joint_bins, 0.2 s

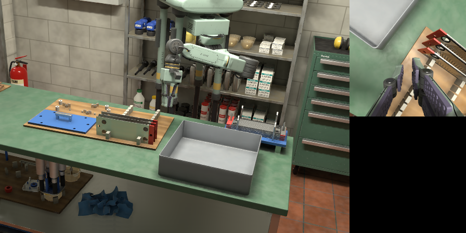R joints -6 95 73 109 96 98 -100, 592 -380 160, 24 -16 -96, -4 -99 15, 15. Torso joints 604. Base. Camera 2142 -1042 870, -83 37 -42, 38 92 7

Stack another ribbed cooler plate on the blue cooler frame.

155 135 139 92 115 127 85 32 128 128 128 128
